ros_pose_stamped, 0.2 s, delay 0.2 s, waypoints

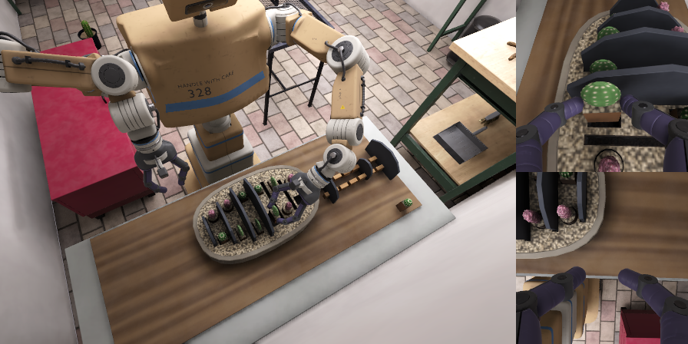R 368 -250 222, 24 0 -97, 0 -100 0, 31, tips 0 -24 146, 0 24 147. L 536 -17 135, 4 -74 -67, -100 -6 0, 33, tips 0 25 146, 0 -25 147. Base. Camera 729 -197 872, -40 23 -89, 46 89 3
right_pose: {position: {x: 0.3675, y: -0.2495, z: 0.2217}, orientation: {x: 0.992, y: 0.001, z: 0.123, w: 0.000}}
right_gripper: {position: 0.0308}
right_thumb: {thumb_x: 0.0000, thumb_y: -0.0239, thumb_z: 0.1463}
right_index: {index_x: 0.0000, index_y: 0.0236, index_z: 0.1470}
left_pose: {position: {x: 0.5363, y: -0.0172, z: 0.1348}, orientation: {x: 0.665, y: -0.626, z: 0.296, w: 0.280}}
left_gripper: {position: 0.0328}
left_thumb: {thumb_x: 0.0000, thumb_y: 0.0248, thumb_z: 0.1460}
left_index: {index_x: 0.0000, index_y: -0.0246, index_z: 0.1466}
base: {forward: 0.0000, left: 0.0000, turn_left: 0.000}

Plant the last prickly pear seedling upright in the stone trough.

right_pose: {position: {x: 0.3674, y: -0.2490, z: 0.2222}, orientation: {x: 0.992, y: 0.000, z: 0.125, w: 0.002}}
right_gripper: {position: 0.0304}
right_thumb: {thumb_x: 0.0000, thumb_y: -0.0234, thumb_z: 0.1463}
right_index: {index_x: 0.0000, index_y: 0.0236, index_z: 0.1469}
left_pose: {position: {x: 0.5351, y: -0.0175, z: 0.1212}, orientation: {x: 0.647, y: -0.643, z: 0.291, w: 0.289}}
left_gripper: {position: 0.0180}
left_thumb: {thumb_x: 0.0000, thumb_y: 0.0220, thumb_z: 0.1453}
left_index: {index_x: 0.0000, index_y: -0.0197, index_z: 0.1458}
base: {forward: 0.0006, left: 0.0008, turn_left: 0.001}
